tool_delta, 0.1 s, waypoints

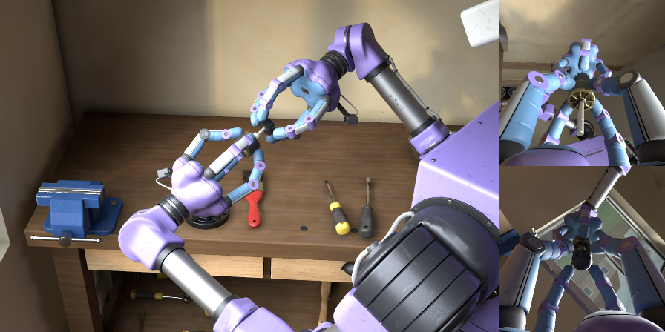R 42 736 1167, -70 36 -62, -29 -93 -22, 45, tips 0 -33 179, 32 0 179, 0 32 179, -32 -1 179. L -5 758 1127, 70 -35 62, -69 -55 48, 37, tips 0 28 177, 29 0 177, 0 -29 177, -28 0 177. Camera 1066, 0 58 81, 100 0 0

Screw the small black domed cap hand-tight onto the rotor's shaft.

R500500500500500500478t500512500i488500500m500488500r512501500 L500501500500500498485t502477487i469503482m504527485r520501490
